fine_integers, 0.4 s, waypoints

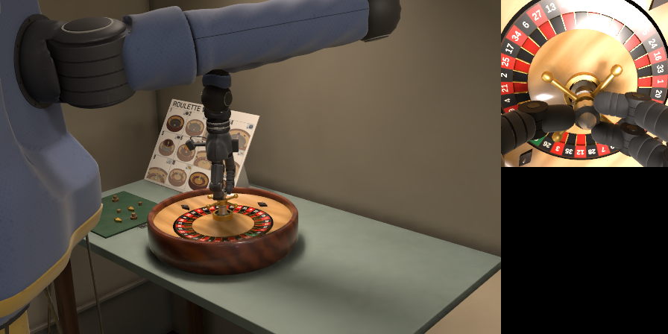R 592 -303 133, 4 0 -100, 100 8 4, 14, tips 0 -19 158, 15 17 160, -15 17 160. Base. Camera -903 -731 716, 93 22 -31, 22 -98 -3
59225,-30332,13252,21116,22871,413,1411,0,-1928,15760,1517,1723,15976,-1517,1743,16002,0,0,0

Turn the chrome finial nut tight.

59232,-30298,13212,21878,22125,357,1687,0,-2146,15777,1517,1925,15976,-1517,1941,15992,3,4,4
